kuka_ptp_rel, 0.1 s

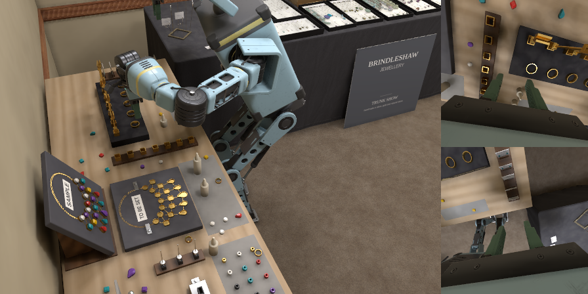R joints 153 70 -92 127 -62 106 -128, 350 -310 279, 1 1 -100, 15 -99 -1, 40. L joints 123 46 -88 107 95 -94 71, 493 216 145, 1 -1 -100, 17 -99 1, 48. Torso joints 394. Base. Camera 439 1396 1033, -17 -71 -68, -98 21 2

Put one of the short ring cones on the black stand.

L: PTP_REL {A1 -0.87, A2 -0.27, A3 -0.09, A4 3.84, A5 -0.66, A6 0.71, A7 4.05}
